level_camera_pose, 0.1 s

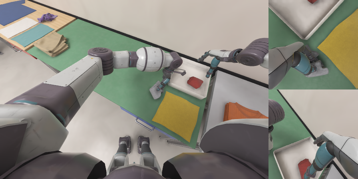R 483 489 424, 0 100 0, -1 0 100, 119, tips 21 -14 152, 30 128 154, 6 130 155. L 204 670 346, -52 62 -59, -41 -79 -46, 6, tips 21 -45 154, 30 -71 155, 6 -72 154. Base. Head 0 63. Camera 1514, 0 89 45, 100 0 0
R621622356500600500499500600119t500500500i500500500m500500500 L551667337448562441459421454006t500500500i500500500m500500500 B500500500 E500500

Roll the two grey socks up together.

Rt500501500 L552667338448562441459421454003t500498500i500501499m500501499
